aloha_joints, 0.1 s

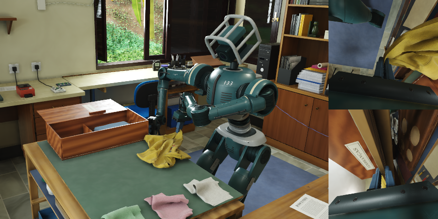R joints 44 87 -115 106 67 63 -98, 340 -355 12, 87 50 -4, -4 0 -100, 12. L joints 74 -23 -98 98 64 -85 35, 204 -213 42, 12 -18 -98, 99 6 11, 3. Torso joints 344. Base. Camera 1310 1148 764, -56 -76 -32, -81 58 3
[1.290, -0.394, -1.709, 1.705, 1.115, -1.487, 0.603, 0.03, 0.761, 1.513, -2.009, 1.855, 1.174, 1.099, -1.714, 0.11, 0.344, 0.000, 0.000, 0.000]

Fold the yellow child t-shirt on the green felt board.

[1.291, -0.395, -1.710, 1.710, 1.117, -1.488, 0.608, 0.00, 0.761, 1.527, -2.003, 1.871, 1.170, 1.093, -1.715, 0.06, 0.345, 0.000, 0.000, 0.001]
